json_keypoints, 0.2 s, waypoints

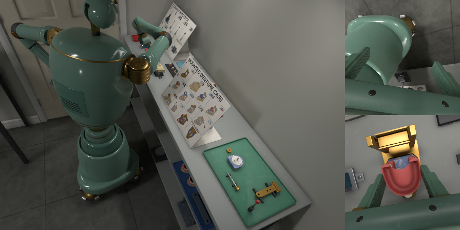R 596 -8 932, 29 -26 -92, -67 -74 -1, 62. L 113 339 650, -8 -26 -96, 96 24 -15, 110. Base. Camera -624 -693 1744, 65 23 -72, 44 -89 11
{"right": {"points": [561.2, 23.1, 1042.1, 624.0, 22.8, 931.9, 569.0, -38.2, 931.4]}, "left": {"points": [122.9, 370.1, 765.5, 175.4, 354.3, 640.6, 50.5, 323.6, 659.6]}, "base": [0.0, 0.0, 0.000]}

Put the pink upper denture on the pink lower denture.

{"right": {"points": [564.0, 21.1, 1039.0, 623.5, 17.1, 928.7, 575.1, -36.6, 928.3]}, "left": {"points": [122.8, 369.9, 765.6, 175.4, 354.2, 640.7, 50.5, 323.4, 659.6]}, "base": [0.1, 0.2, 0.000]}
